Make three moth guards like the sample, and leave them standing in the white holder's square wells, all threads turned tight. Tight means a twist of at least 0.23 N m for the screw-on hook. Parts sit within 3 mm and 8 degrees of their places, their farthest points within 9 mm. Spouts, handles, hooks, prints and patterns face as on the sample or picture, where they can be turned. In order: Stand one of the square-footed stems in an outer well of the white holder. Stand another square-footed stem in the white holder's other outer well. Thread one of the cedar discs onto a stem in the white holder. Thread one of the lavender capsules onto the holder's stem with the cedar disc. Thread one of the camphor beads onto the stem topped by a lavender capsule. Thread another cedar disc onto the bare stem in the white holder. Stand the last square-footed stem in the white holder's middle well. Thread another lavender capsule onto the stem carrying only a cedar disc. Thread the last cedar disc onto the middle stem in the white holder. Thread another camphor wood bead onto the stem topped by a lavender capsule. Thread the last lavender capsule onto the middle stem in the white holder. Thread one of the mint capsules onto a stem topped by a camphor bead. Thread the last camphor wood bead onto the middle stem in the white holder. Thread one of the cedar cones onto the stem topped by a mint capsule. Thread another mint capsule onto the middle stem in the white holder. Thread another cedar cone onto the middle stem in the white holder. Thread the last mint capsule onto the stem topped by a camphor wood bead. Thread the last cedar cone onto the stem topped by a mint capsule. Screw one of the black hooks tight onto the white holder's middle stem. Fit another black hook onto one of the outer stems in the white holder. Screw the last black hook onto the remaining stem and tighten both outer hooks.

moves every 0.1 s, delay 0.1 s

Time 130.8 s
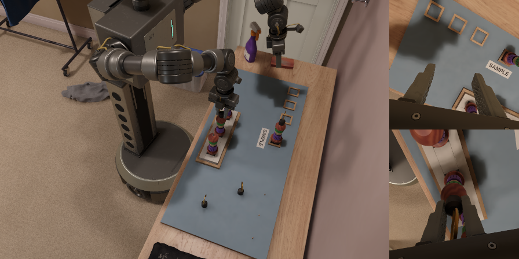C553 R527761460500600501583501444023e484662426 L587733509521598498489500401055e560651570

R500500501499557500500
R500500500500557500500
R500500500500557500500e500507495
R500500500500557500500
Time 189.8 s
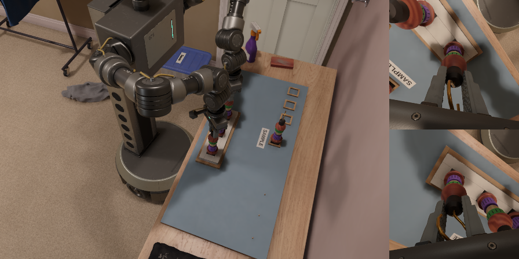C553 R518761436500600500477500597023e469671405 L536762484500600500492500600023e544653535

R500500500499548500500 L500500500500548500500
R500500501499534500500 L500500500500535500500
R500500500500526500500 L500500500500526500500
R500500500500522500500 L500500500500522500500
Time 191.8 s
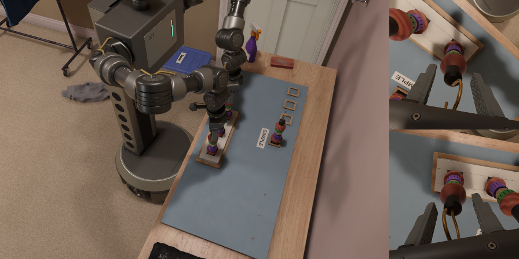C553 R518761437500600499490501600051e469670406 L536762484500600499484501599051e545654536

R500499500500461500500 L500500500500445500500
R500500501500461500500 L500500500500446500500
R500500500500460500500 L500500500500446500500e507508501
R500500500500460500500 L500500500500445500500
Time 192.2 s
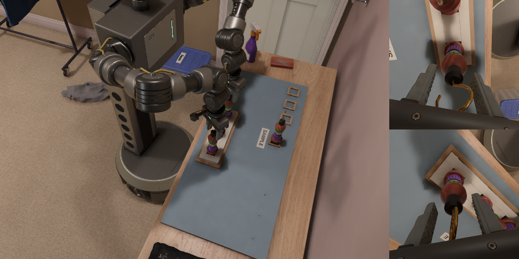C553 R518761437500600499432501573051e469668407 L536762484500600500413500549051e550660537

R500500500500461500500 L500500500500446500500
R500500500500461500500 L500500500500446500500
R500499500500461500500 L500500500500445500500e505508501
R500499500500461500500 L500500500500445500500
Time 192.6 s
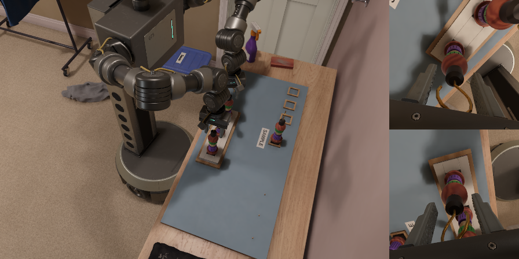C553 R518761436501600500403501525051e469667408 L536762484500600500404500472051e553664537

R500500500500461500500e500494503 L500500501500446500500
R500500500500460500500 L499500500500445500500
R500500500500460500500 L499501500500445500500
R500500501500461500500 L500500500500445500500
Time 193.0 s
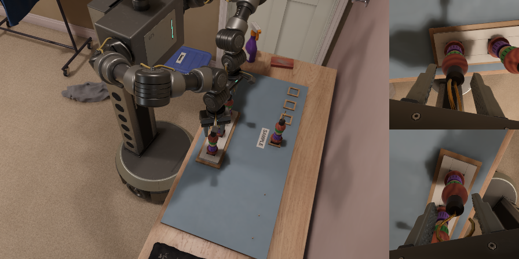C553 R518761436501600500403501475051e469665408 L536762484500600500444500417051e555667538

R500500500500461500500e500494504 L500500500500446500500e504508500
R500499500500460500500 L500500500500446500500
R500499501500461500500 L500500501500446500500e502505500
R499500500500461500500 L500499500500446500500e499499500
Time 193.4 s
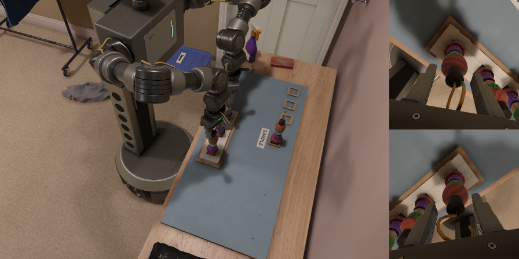C553 R518761437500600500438500422051e469663410 L536762484500600500529500404051e558672538

R500500500500461500500 L500499500500445500500
R500499500500460500500e500502498 L499500500500445500500e501502499
R500500500500460500500 L500500500500445500500e498497499
R500500500501460500500 L500500500500445500500
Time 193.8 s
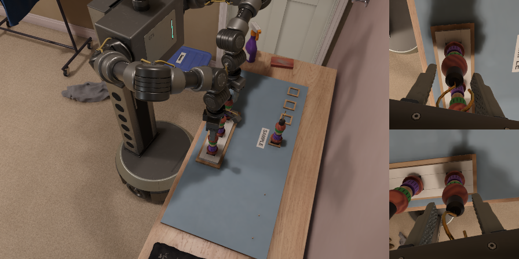C553 R518761437500600500490500400051e469663410 L536762484500600500589500454051e558671538

R500500500500461500500 L500500500500445500500e501503500
R500499500500461500500 L500500501500446501500e499498500
R500500501500461500500e501503499 L500500501500445501500
R500500501500463500465 L500500500500449500465
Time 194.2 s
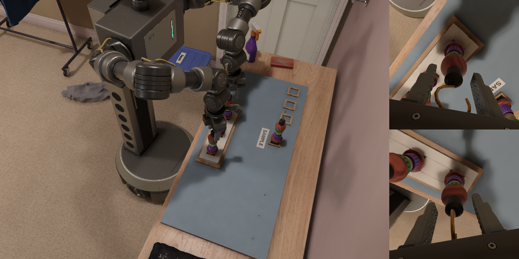C553 R518761437500600500546500411051e469662411 L536762484500600500595500531051e558671538

R499501500500473500500 L500500499500464500500
R500500499500484500500 L500500500500481500500
R500500500500495500500
R500499500500504500500 L499500501500504500500
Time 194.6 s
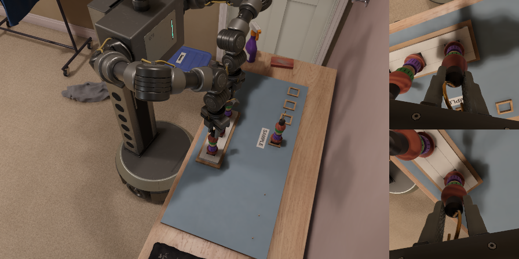C553 R518762436500600500568500427023e469662411 L536762484500600500578500562024e559674538

R500499500500517500500 L499500500500518500500e497494499
R500499500500530500500 L499500500500531500500
R500500500500538500500 L500500500500543500490
R500500501500540500490 L500500500500552500500e494490499
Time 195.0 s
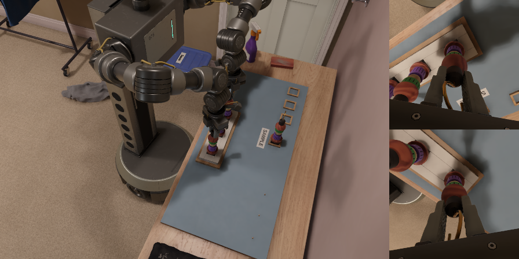C553 R518761436500600500537500407023e469664410 L536762484500600500596500526023e558671538

R500500501500541500500 L500500501500557500500
R500499501500541500500 L500500501500557500500
R500499500500541500500 L500500501500557500500
R500500501500541500500 L500500500501557500500e491488497
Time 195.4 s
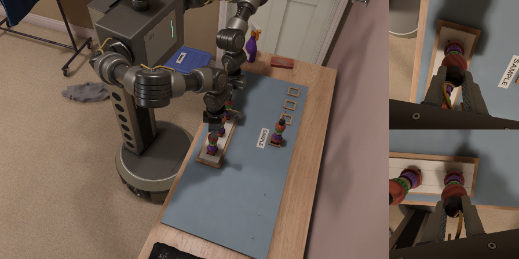C553 R518761436500600500478500402023e469667408 L536762484500600499585500447023e556667538

R500500501500541500500 L500500500501558499500
R500500501500541500500 L500500501500557499500
R500499500500541500500e499503497 L500500501500558500500e492488498
R500500501500540500500 L500500501500557500500
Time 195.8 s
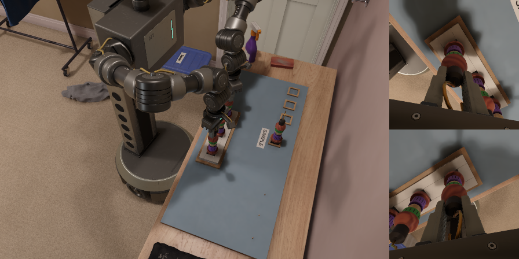C553 R518761436500600500427500431023e469669407 L536762484500600500518500402023e552662537

R500500501500541499500 L500500501500557500500
R500500500500542499500 L500500500500558499500
R500499500501541500500e499503498 L500500500500558499500e488489497
R500500500501540500500 L500500500500557499500
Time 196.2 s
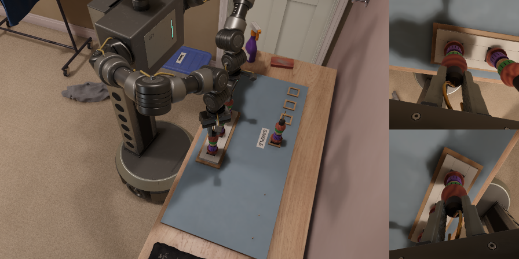C553 R518761436500600500403500477023e469671406 L536762484500600500447500415023e550660537

R500500501500540499500 L500500501500556500500
R500500501500541500500 L501500500500557500500e489490497
R501499501500541500500e500495502 L501500500500557500500
R500499500500541500500e500492504 L500500500500557500500e496496499
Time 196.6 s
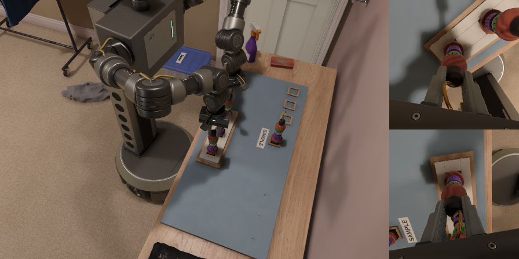C553 R518762436500600500409500542023e469672406 L536762484500600500400500491023e544654535

R500499500500541499500 L500500501499557499500
R500500500500541500500 L500500500499557500500e501500501
R501500500500541500500 L500500500500558500500e501500500
R501500500500541500500e501501500 L500500499500557500500
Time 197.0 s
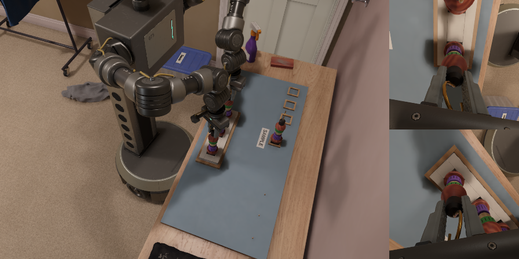C553 R518761436500600500442500582023e469671405 L536762484500600500420500560023e544654535

R500500500499541499500e500493503 L500500500500557500500e501501501
R500500500499541499500 L500500500500557500500
R500499501499540500500e500500500 L500500500500557500500e503502501
R500500500500539500500 L500500500500555501500
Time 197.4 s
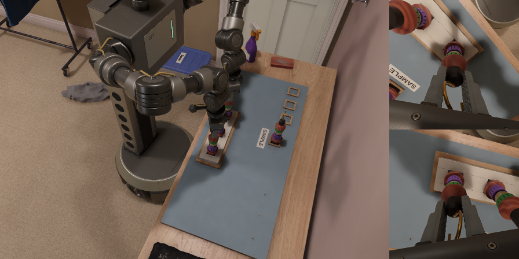C553 R518761437500600499505501600023e470671406 L536762484500600500500500600023e544654535

R500500500500533500500 L500500500500546500500
R500500500500525499500 L500500500500534500500
R500500500500521499500 L499500500500529500500
R501500501500518500500e502525491 L500500500500526500500
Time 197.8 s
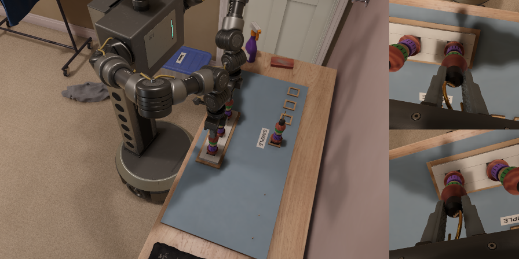C553 R518762437500600500541500591023e470673405 L536762484500600500549500587023e543653535

R501500500500512500500e503528491 L500500501500518500500
R500500499500505500500
hold
hold
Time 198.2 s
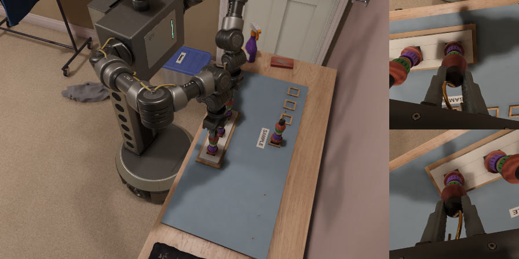C553 R518762436499600500554500584023e470680402 L536762484500600500566500575023e541651534

hold
hold
L500500500
R499500501500498500528 L500500500500498500528
R499500501500493500500e500495502 L500500500500494500500
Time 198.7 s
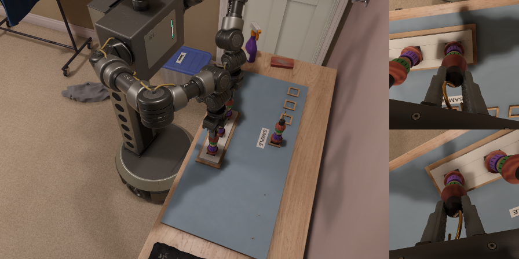C553 R518762436500600500554501584023e470680403 L536762484500600500566500575023e541652534

R500500501500482500500e498483505 L500500500500485500500
R500500500500464500500e498469512 L500499500500472500500
R500499500500451500500e498473511 L500499500500463500500
R500498500500447500500 L500500501500461500500
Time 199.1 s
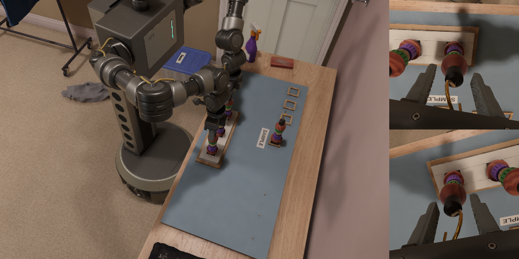C553 R518762436500600499519501598051e469671406 L536762484500600500541500591051e543653535

R500500500501446500500e499492503 L500500500500461500500
R500500499501445500500e499496501 L500500500500460500500
R500500499500445500500 L499500500500460500500
R500500500500445500500 L500500501500460500500
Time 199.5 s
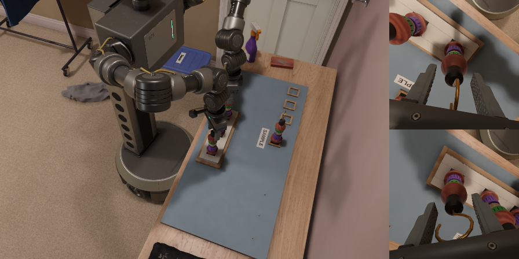C553 R518762436500600500444500583051e469669407 L536762484500600500484500599051e547656536

R500500501500445500500 L500500500500461500500
R500500501500446500500 L500500500500461500500
R500500500500446500500e500492505 L500500500500460500500e505505502
R500499500500445500500 L500500500500460500500
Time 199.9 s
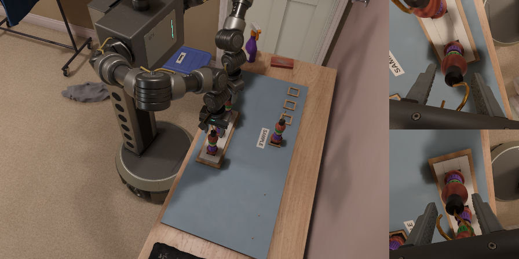C553 R518762437500600500402500519051e469667408 L536762484500600500433500574051e549659536

R500499500500445500500 L500500500500460500500
R500500501500445500500 L500500500500460500500
R500500500500445500500e500492505 L500500500500460500500
R500500500500445500500 L500500500500460500500
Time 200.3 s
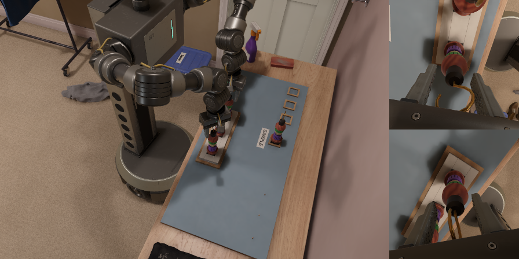C553 R518762437500600500413500452051e469665409 L536762484500600500405500533051e551661537

R500499500500445500500 L499500500500460500500
R500499501501445500500 L499500501500460500500e504506500
R500499500501446500500e499501498 L500500501500461499500
R500500500500445500500 L500500500500461499500
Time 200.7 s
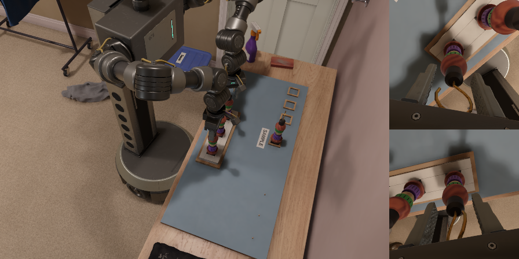C553 R518761437500600500474500404051e469662411 L536762484500600500403500475051e554665537

R500501500500445500500 L500500500500460500500
R500500500500445500500e500502499 L500500500500460500500
R500500500500445500500 L500500500500460500500
R499500500500446500500 L500500500500460500500
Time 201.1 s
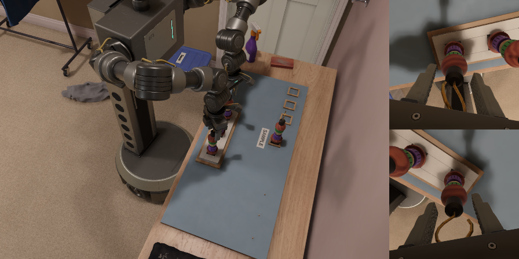C553 R518762437500600500559500419051e469663411 L536762484500600500438500422051e556668538

R500499500501445500500 L499500500500460500500e503505500
R500499500501445500500e500498501 L500500501500460500500
R500500500500445500500e500504497 L500500501500460500500
R499501500500445500500 L500500500500460500500
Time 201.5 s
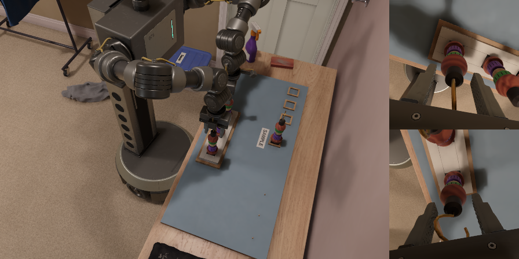C553 R518761437500600500599500485051e469662411 L536762484500600500491500400051e558671538

R500500500500446500500 L500500499500461500500
R500499500500445500500 L500500500500460500500e498497500
R500499501500453500465 L500500501500466500465
R499500501500471500500 L499499501500478500500
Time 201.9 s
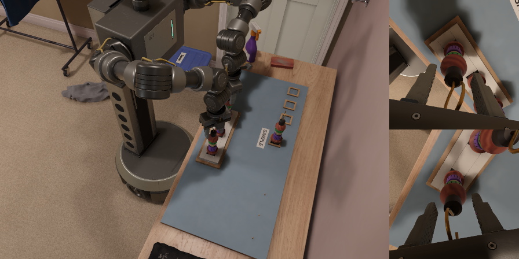C553 R518762437500600500581500559051e470661412 L536762484500600500547500411051e558671538

R500500500500487500500 L499499500500489500500
R501500499500498500500 L500500499500498500500
R501500499500509500500 L501500499500509500500
R500500500500523500500e500500500 L500500500500522500500
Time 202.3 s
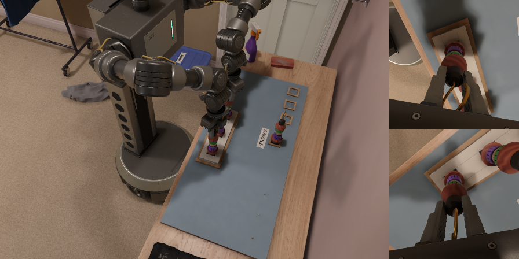C553 R518762437500600500569500573023e470660412 L536762484500600500559500419023e558672538

R500500500500536500500 L500500500500533500500e496491500
R500500500500548500500 L500500500500539500490
R500500500500554500490 L500500500500541500500
R500500500500557500500 L500500500500541500500
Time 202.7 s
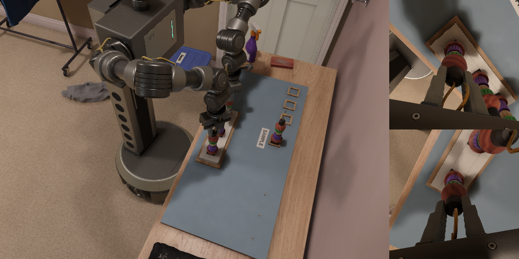C553 R518762436500600500595500532023e470661412 L536762484500600501520501402023e556669538

R500500501500557500500 L500500500499541500500
R500500501500557500500e499506496 L500500500499541500500e495491500
R500500501500558500500 L500500500499542500500
R499500500500557500500 L500500500500541500500
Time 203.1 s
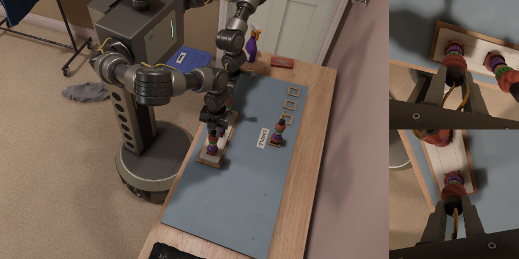C553 R518762437500600500582501443023e469665409 L536762484500600500454500411023e554665537

R499500500500557500500 L500500500500541500500
R500500501500557500500e500506496 L500500500500541500500
R500500501500557500500 L500500501500541500500
R500500501500557500500 L500500501499541500500
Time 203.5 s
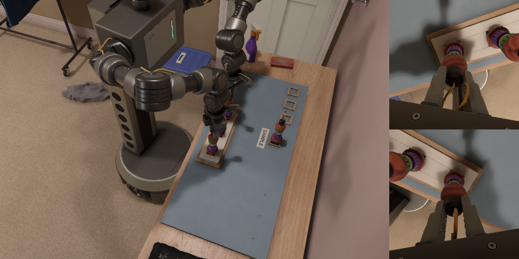C553 R518762436500600500524500403023e469668407 L536762484500600501416501446023e552663537

R500500501500558500500e499506496 L500500501500542500500e493491499
R500500501500558500500 L500500500500542500500
R500500501500557500500 L500500500500541500500
R500500500501556499500 L500500500500541500500
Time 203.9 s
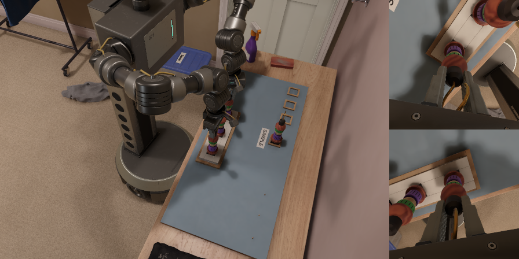C553 R518762436500600500444500417023e469671406 L536762484500600500400500503023e550660537

R501500500501557499500e499498500 L500500500500541500500e492492498
R500500500500558500500e500494503 L500500500500541500500
R500500501500557500500 L500500501500541500500
R500500501500557500500e500504498 L500500501500542500500
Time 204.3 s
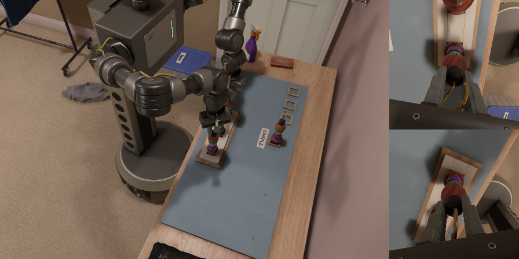C553 R518762436500600500400500495023e469672405 L536762484500600500424501564023e547656536

R501500500500557500500e500496502 L500500500501541500500
R501500500500558500500e500495503 L500500500501541500500
R500500500499557500500 L500500501500541500500e497498499
R500500500499557500500 L500500501500541500500e501500500
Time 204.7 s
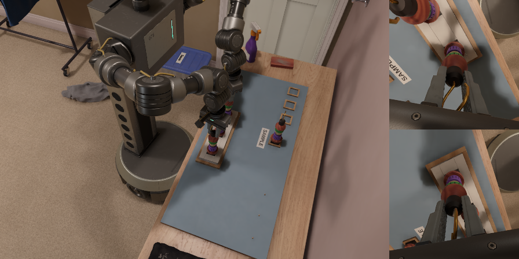C553 R518762437500600500422500562023e469671406 L536762484500600500466500594023e544654535

R500500500499558500500e500503498 L500500500501542500500
R500500500499558500500e500496502 L500500500501542500500
R500500500499551499500 L500500501500537500500
R500500500500538499500 L500500501500527500500
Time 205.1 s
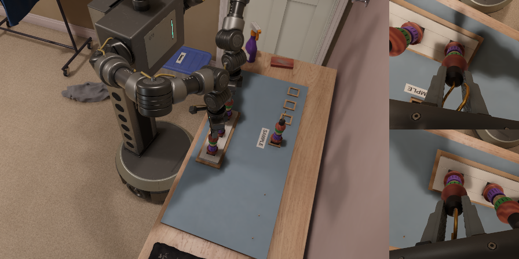C553 R518762437500600500503500600023e470671406 L536762484500600499532501595023e543652535

R500500500500527500500e500501499 L500500500501519500500
R500500500500522500500 L500500500501516500500
R500500501500521500500e501513495 L500500501500516500500
R500500501500519500500e503533489 L500500501500514500500
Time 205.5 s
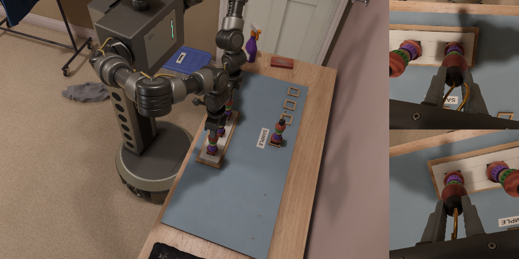C553 R518762437500600500542500591023e470674405 L536762484500600500558501581023e541651534

R500500500500511500500
L500500500501502500500
R500500500500501500500
hold
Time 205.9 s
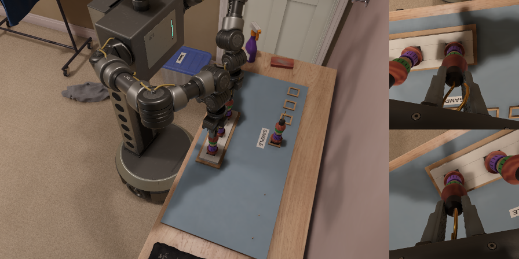C553 R518762436500600500554500584023e470680402 L536762484499600500566501575023e541651534

hold
hold
R500500500500495500528 L500500500501495500528
R500500500500487500500e499489503 L500500500501488500500
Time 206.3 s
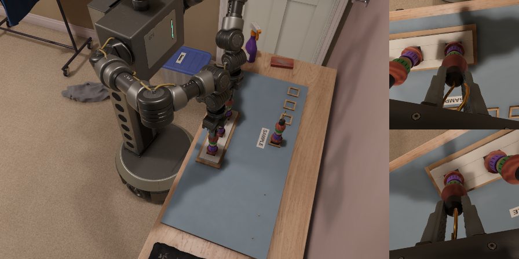C553 R518762437500600500554501584023e470680403 L536762484500600499566501575023e541651534

R500500500500471500500e498472510 L500500500500471500500
R500499500500455500500e498469512 L500500501500455500500
R500499500500447500500 L500500501500447500500
R500499501500446500500e499490504 L501500500500446500500
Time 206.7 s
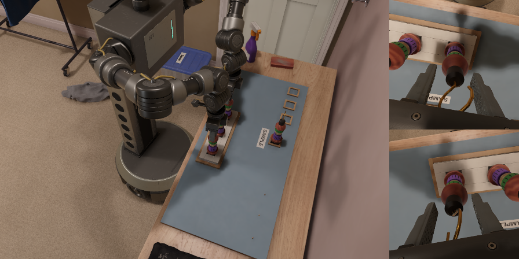C553 R518762436500600499508501600051e469670406 L536762484500600500523500597051e544654535

R500501499500445500500 L500500499500445500500
R500500499501446500500 L500500500500446500500
R500500500500445500500 L500500501500445500500
R500499501500446500500 L500500501500446500500e506508501
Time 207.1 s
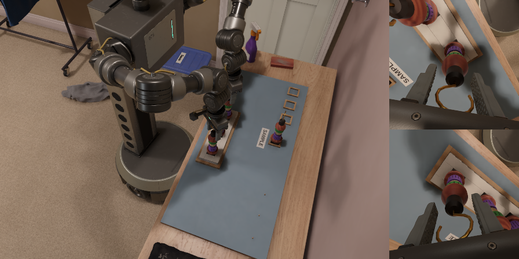C553 R518762436500600500442500582051e469669407 L536762484500600500455500589051e548657536

R500500501500446500500 L500500500500446500500
R500500500500445500500 L499500500500445500500
R500499500500445500500 L499500500500446500500
R500499500500445500500e500492505 L500500500500445500500
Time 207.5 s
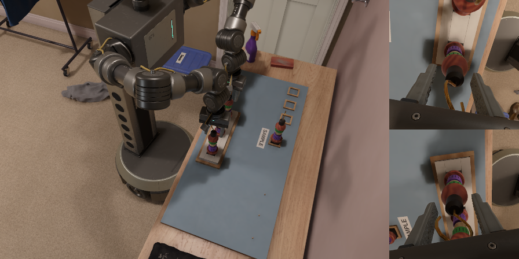C553 R518762437501600500400501507051e469667408 L536762484500600500402500521051e552662537

R500500500500445500500 L500500500500445500500
R500500501500445500500 L500500501501445500500e505508500
R500500500500446500500 L500500500501446500500
R500500500500445500500 L500500500500445500500
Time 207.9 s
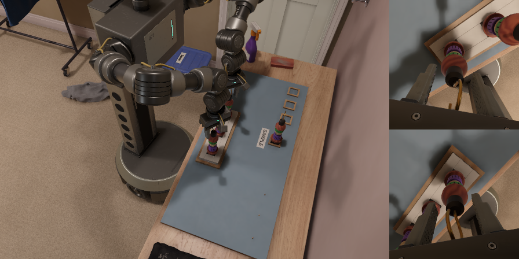C553 R518762437500600500426500433051e469664410 L536762484500600500417500445051e554666537

R499500500500446500500 L500500500500446500500
R500499501500446500500e500500500 L500500500500446500500e504508500
R500499500500445500500 L499500500500445500500
R500500500501445500500 L500500500500445500500
